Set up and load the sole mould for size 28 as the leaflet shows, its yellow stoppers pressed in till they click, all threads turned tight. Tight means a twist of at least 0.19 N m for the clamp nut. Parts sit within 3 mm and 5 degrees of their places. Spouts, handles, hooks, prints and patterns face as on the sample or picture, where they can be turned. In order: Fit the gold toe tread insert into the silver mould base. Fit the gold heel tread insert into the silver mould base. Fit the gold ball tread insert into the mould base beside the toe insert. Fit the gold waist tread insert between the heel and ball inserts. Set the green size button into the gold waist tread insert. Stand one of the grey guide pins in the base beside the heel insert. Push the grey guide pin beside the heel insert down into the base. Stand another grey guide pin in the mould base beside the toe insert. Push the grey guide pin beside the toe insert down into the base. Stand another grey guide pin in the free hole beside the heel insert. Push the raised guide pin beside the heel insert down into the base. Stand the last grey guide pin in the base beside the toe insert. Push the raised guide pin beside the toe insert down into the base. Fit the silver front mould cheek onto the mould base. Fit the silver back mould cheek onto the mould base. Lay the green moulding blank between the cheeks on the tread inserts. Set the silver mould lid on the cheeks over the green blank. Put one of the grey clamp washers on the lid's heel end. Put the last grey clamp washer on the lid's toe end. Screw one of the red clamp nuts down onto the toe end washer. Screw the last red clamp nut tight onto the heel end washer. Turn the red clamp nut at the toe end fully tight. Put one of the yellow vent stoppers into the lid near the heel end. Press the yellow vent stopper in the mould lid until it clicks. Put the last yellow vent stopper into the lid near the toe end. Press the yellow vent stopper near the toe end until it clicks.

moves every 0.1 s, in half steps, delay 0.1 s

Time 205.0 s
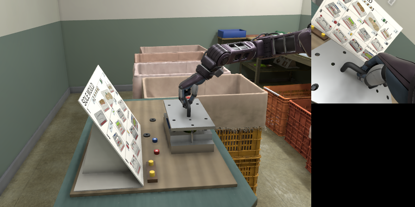C520 R527587486496600494400496502000t513540603i520544604m505539603r492535548l482535543e609543525

hold
hold
R502488496
R502490496498500502500
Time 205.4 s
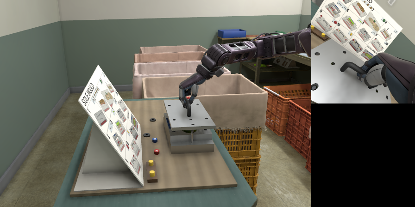C520 R528586486496600494400496502000t513540603i520544604m505539603r492535548l482535543e609543525

hold
R502490496
hold
R502488496500500500500
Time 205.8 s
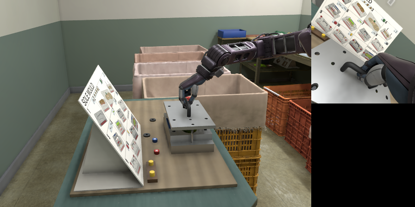C520 R527587486496600492400496502000t513540603i520544604m505539603r492535548l482535543e610543525

hold
hold
hold
R504490496
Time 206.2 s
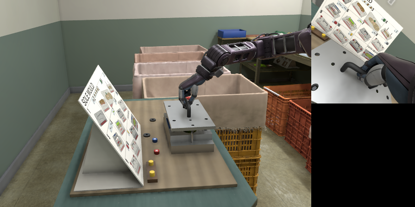C520 R527587486496600492400496502000t513540603i520544604m505539603r492535548l482535543e610543525

R502492496
R502496498
R502498498
R504498498
